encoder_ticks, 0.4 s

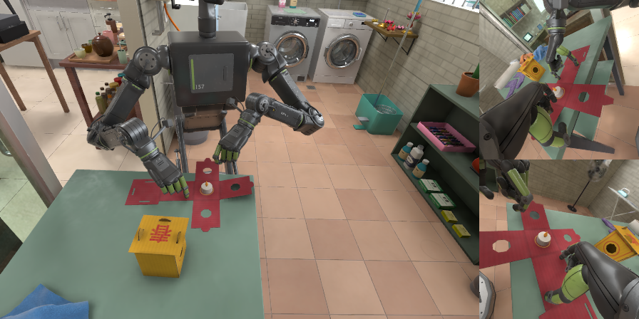R joints 20 39 -16 121 57 -84 7, 418 -178 15, -9 14 -99, 83 56 0, 51, tips 15 1 125, 15 92 125, 6 43 74, -10 40 67, -22 39 60. L joints 45 31 -55 130 46 -77 22, 367 -2 54, 7 -11 -99, -56 82 -13, 29, tips 16 -17 107, 16 -77 108, 6 -44 75, -10 -40 66, -21 -39 60. Torso joints 333. Base. Camera 1010 -164 619, -73 24 -64, 26 96 6
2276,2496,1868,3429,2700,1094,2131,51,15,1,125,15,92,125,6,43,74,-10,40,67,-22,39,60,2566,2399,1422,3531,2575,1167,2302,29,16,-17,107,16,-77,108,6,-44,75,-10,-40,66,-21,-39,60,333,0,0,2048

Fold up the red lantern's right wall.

2259,2496,1873,3428,2697,1113,2120,36,13,7,125,15,92,125,6,43,74,-10,40,66,-22,39,60,2505,2279,1293,3587,2375,1086,2418,29,16,-17,107,16,-78,108,6,-44,75,-10,-41,66,-21,-39,60,332,0,0,2048
